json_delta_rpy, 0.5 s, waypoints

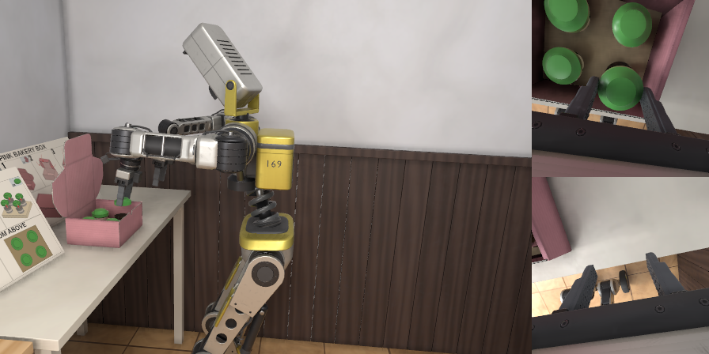R 384 -290 143, 20 -1 -98, -3 -100 0, 67. L 459 -106 115, 20 0 -98, -3 -100 0, 57. Base. Camera -85 1388 602, 3 -97 -24, -100 -4 4

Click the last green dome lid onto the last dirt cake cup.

{"right": {"position": {"x": 0.0, "y": -0.1, "z": -0.1}}, "left": {"position": {"x": -0.1, "y": 0.9, "z": -26.3}, "rotation": {"roll": -0.9, "pitch": -8.0, "yaw": 0.0}, "grip": 0.40}}
